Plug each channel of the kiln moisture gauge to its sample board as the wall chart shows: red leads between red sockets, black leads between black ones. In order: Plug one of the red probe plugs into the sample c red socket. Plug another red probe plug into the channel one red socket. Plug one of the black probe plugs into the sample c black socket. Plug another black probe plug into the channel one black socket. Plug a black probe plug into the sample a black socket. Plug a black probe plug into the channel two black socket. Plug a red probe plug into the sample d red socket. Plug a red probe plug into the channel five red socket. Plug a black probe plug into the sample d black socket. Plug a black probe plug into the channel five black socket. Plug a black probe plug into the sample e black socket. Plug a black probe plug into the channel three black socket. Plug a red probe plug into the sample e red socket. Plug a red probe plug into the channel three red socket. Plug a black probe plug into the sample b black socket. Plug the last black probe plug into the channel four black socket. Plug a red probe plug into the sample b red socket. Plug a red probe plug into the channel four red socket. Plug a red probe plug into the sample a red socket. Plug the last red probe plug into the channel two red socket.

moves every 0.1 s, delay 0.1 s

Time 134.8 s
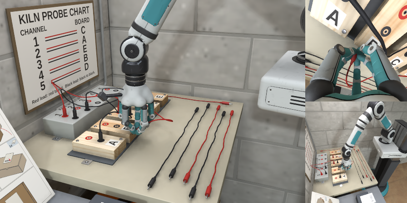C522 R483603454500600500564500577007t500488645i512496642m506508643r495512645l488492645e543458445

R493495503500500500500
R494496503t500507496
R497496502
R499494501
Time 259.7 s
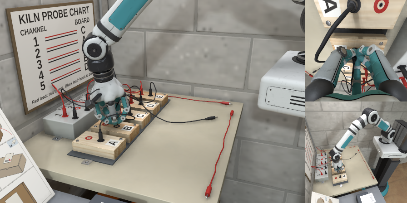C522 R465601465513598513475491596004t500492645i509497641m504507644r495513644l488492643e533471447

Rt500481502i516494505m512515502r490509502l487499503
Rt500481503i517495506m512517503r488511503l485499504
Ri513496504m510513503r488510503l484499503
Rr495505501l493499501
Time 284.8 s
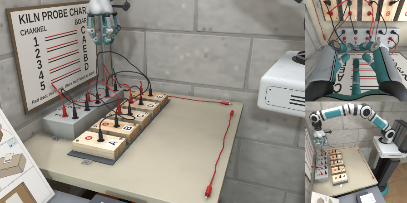C522 R453546517500600500403500475034t500475647i524492646m514520647r485521647l476492647e542468470

R508500491500502500500
R515500480500505500500
R523501466500508500500
R530502456500510500500
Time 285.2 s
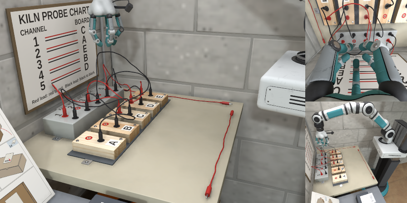C522 R456546511500600500402500480034t500475647i524492646m514520647r485521647l476492647e545463467

R534503450500511500500
R535506448500511500500
R535511449499511500500
R534518451499511499500
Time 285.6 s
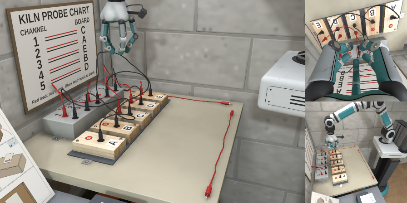C522 R471549488499600501400500496034t500475647i524492646m514520647r485521647l476492647e557448456

R532525453499511499500
R530530455499510500500
R529534457500510500500
R529536458500510500500
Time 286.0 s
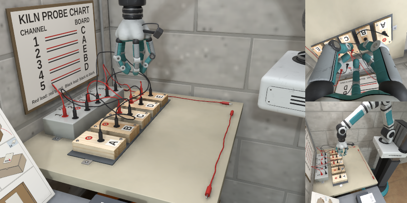C522 R485563465500600501401500515034t500475647i524492646m514520647r485521647l476492647e566441446

R530534457499510500500
R531529455499510500500
R532524452499510500500
R533522450499511500500
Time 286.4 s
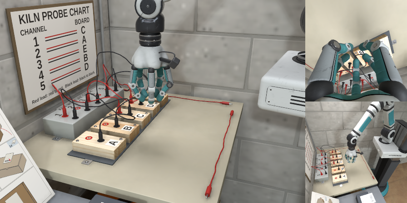C522 R496576448500600501404500528034t500475647i524492646m514520647r485521647l476492647e567440441

R534520450500511500500
R534520451500511500500
R533520451499511500500
R533521450499511500500
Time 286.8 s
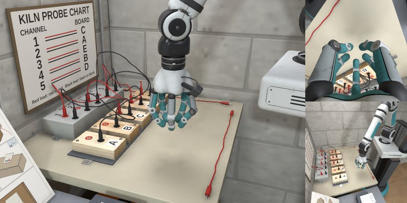C522 R511585426500600501410499544034t500475647i524492646m514520647r485521647l476492647e569439433

R534521450499511500500
R532521453499511500500
R527521461499509500500
R519519471499507500500
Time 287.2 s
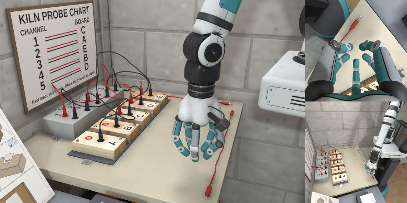C522 R524595404500600501419499558034t500475647i524492646m514520647r485521647l476492647e568441422

R511514484
R505509494
R502504499499501500500
hold
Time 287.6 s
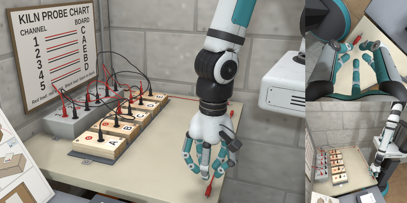C522 R528601398500600501422499562034t500475647i524492646m514520647r485521647l476492647e565444415

hold
hold
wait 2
R499500501
hold
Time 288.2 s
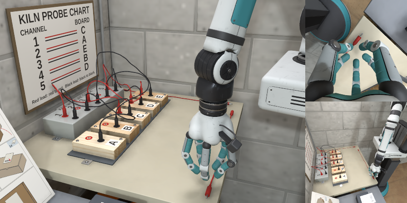C522 R528601398500600500422500563034t500475647i524492646m514520647r485521647l476492647e564444415

hold
hold
R501504498
R502509496
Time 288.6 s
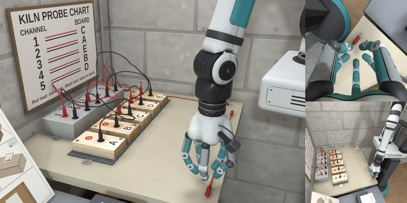C522 R528601398500600500422500563034t500475647i524492646m514520647r485521647l476492647e564444415

R502513493
R502515492
R502515494
R502513497
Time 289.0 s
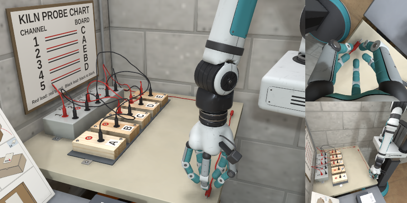C522 R528606395500600501422500562034t500475647i524492646m514520647r485521647l476492647e560448411

R502511499
R501508500499500500500
R501507501
R502508502i502500502
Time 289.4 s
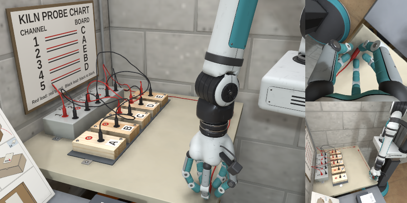C522 R528611394500600500422500562034t500475647i522493645m514520647r485521647l476492647e556451409

hold
R503506503t500502500i505499504m499498500r501499500l502500500
R503506503499500500500t500506500i501500504m497496500r503496500l505502500
R503507503497500500500t500509500i498501504m495493500r505493500l508503500
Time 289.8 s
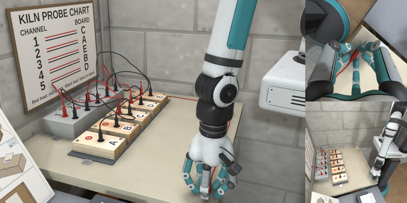C522 R528612393499600498422500562032t500476647i520493643m514519647r486520647l477492647e556452409

R503507503496500500500t500506500i495502504m497496500r506491500l510503500
R503508504496500501500t500506500i494502503m497495500r503496500l499500500
R503509504497500501500t500502499i499500501m499498499r501498499l503500499
R503510503498500501500t500505497i497501497m496494496r504494495l508503495
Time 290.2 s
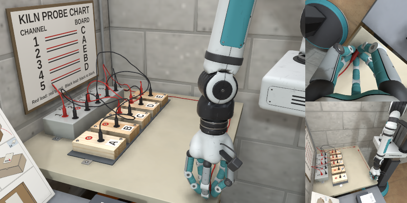C522 R528611393497600492422503562019t500484647i518494646m510514647r489515648l481494648e556451411

R503510503498500501500t500509494i490504493m491489491r509487491l517506491
R502509503t500514491i481506488m488484487r512481486l522508486
Ri481506490r511482488l520507488
hold
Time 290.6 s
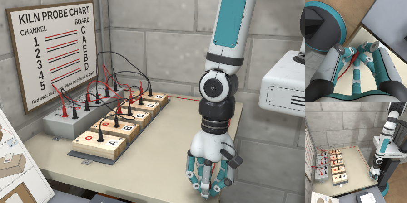C522 R528612393495599487422504562009t500488644i518494643m506509643r494513644l487493644e555451412

Rl517509489
hold
hold
R503503504503500498500
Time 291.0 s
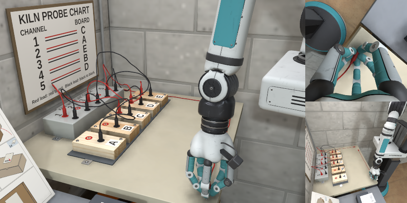C522 R528612393495599487422504562009t500488644i518494643m506509643r494513644l487493644e555451412

R504500506504500498500
R504495509504501498500
R504490511504502498500
R502487513505503498500t500510494i490503495m492489491r507485490l515508490
